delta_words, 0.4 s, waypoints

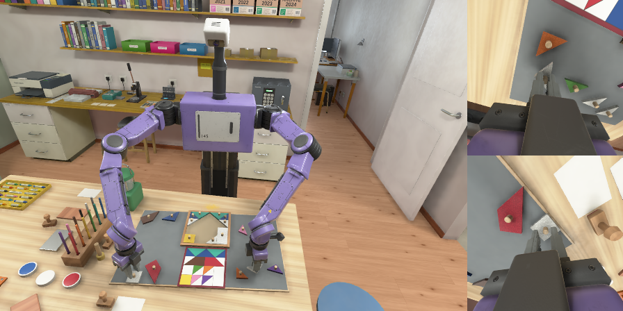R -343 857 577, 0 100 0, -51 0 -86, 23. L 121 853 611, 0 100 -1, -15 1 99, 10. Base. Camera 907, 2 51 86, 100 -4 0

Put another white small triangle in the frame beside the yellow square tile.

R right 0 L left 131 up 20 away 83 ccw 18 close 2
